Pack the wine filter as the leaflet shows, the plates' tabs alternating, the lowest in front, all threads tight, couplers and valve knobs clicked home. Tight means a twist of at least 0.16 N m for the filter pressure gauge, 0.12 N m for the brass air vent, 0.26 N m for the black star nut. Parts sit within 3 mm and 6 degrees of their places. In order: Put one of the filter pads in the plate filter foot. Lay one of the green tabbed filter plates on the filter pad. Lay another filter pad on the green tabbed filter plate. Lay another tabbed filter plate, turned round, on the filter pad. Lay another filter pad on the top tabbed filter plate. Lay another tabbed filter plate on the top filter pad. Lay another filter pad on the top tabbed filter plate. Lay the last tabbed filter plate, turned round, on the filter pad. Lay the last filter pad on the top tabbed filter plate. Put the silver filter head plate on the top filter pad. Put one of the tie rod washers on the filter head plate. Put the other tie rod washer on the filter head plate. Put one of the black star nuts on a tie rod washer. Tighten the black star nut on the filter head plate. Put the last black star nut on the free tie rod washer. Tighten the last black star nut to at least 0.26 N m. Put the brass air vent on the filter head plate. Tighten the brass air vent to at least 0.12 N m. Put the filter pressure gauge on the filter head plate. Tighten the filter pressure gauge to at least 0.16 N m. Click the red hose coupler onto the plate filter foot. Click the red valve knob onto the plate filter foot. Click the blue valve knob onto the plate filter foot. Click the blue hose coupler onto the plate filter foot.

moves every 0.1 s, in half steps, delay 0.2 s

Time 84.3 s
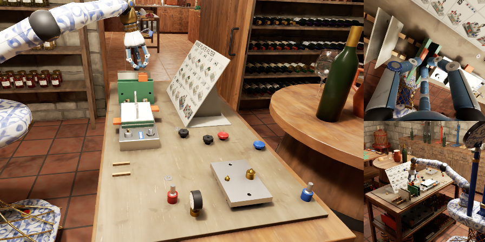C527 R455575524520598505522500402015t500484647i513508646m487508646e389530461

R506528501
R506524501
R503514500
hold
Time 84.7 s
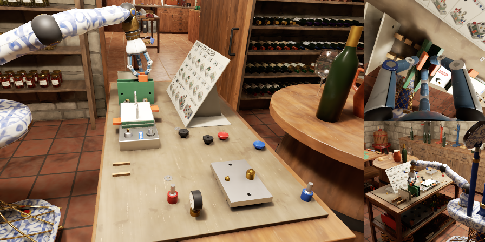C527 R457582523520598505522500402028t500478647i520511646m481511646e391533460

hold
R500500500
Rt500503500i498499500m502499500
Rt500505500i496498500m504498500
hold
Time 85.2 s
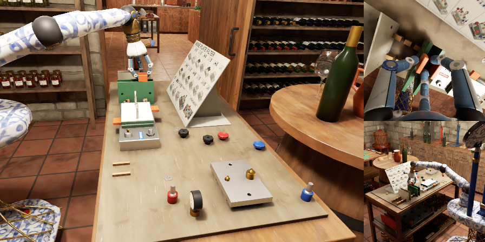C527 R457584524520598505522500402029t500478647i520511646m480512646e391534460

Rt500505500i496498500m504498500
Rt500505500i496498500m504497500
Rt500505500i496498500m504497500
Rt500500499i496498500m504497500
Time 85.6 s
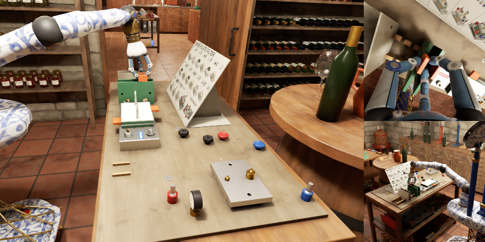C527 R457584524520598505522500402019t500484647i516509646m484509646e391534460

Rt500499500i495497500m499500500
Rm499500500
Ri495496500
Ri495496500
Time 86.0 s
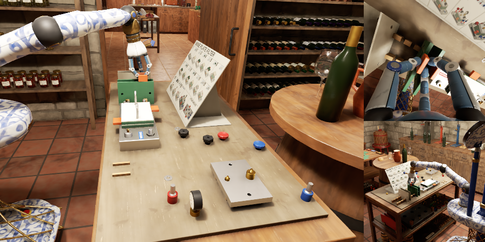C527 R457584524520598505522500402015t500483647i512508647m486508647e391534460

Rt500501499i494496499
Rt500502499m501499499
Rt500515492i482489487m517490490
Rt500528484i470481472m531482476
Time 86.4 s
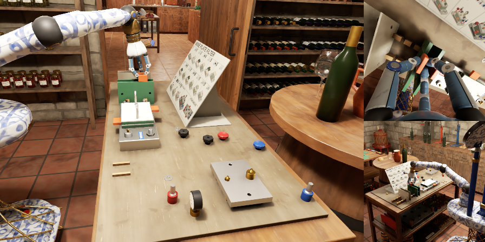C527 R457584524520598505522500402013t500482647i508506648m486508647e391534460

Rt500535476i464477459m536479465
R499494498t500534476i467477462m532481469
R497476500m532480468
R494456499t500532477i467477462
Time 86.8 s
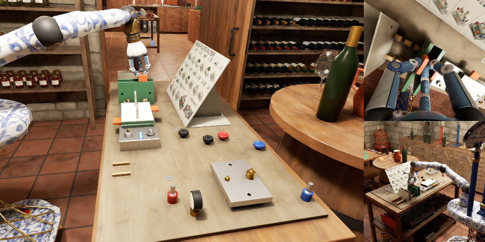C527 R457584524520598505522500402003t500486646i503506645m493506643e391534460

R492446499502502499500
R492442496505504496500
R495442494516512491500
R500438490529520486500
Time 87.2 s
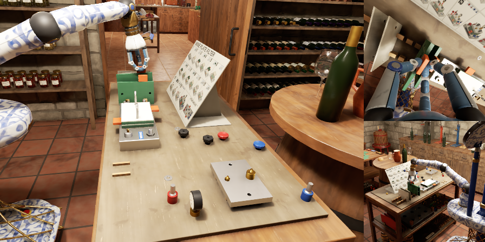C527 R456576523521598506521501402003t500486646i503506645m493506643e390531461

R511430477543528484500
R522422466554530482500e480476385
R531424447561530485500e479494371
R534434428563530488500
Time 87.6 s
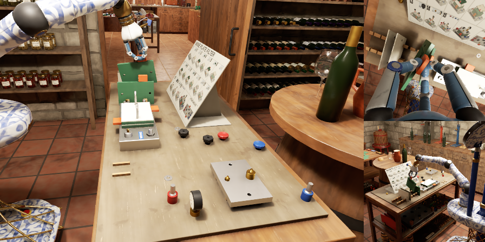C527 R457562521533591523507522403003t500486646i503506645m493506643e387523448

R527454405563532491500
R517474388560536490500
R501496377555542487500
R485512379548546484500
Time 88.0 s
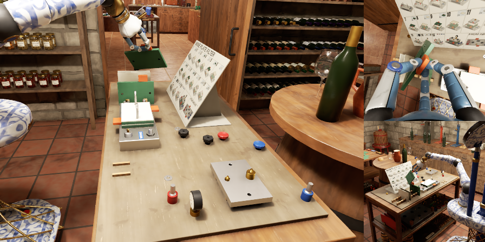C527 R464550506549572549490561421003t500486646i503506645m493506643e381523421

R474526395540544483500e393474412
R470532413531538485500e404468444
R466542423527534485500e436524438
R459548421524538482500e466610411
